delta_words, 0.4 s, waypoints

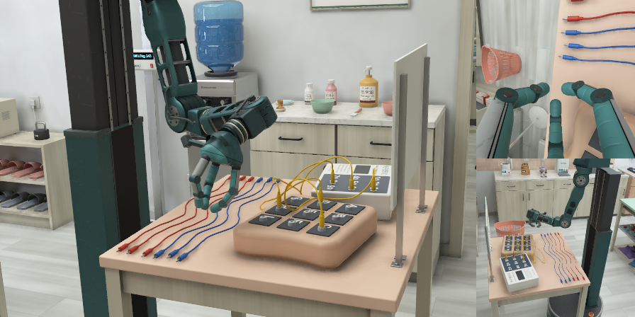R -84 424 1300, -33 89 -31, 68 45 58, 21, tips 0 -19 152, 16 9 152, -16 9 152. Base. Camera 552, -1 24 97, 100 4 0

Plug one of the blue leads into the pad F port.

R left 41 down 68 away 38 tipnear 6 ccw 24 tipleft 6 close 1t500500500i500500500m500500500 B500500500
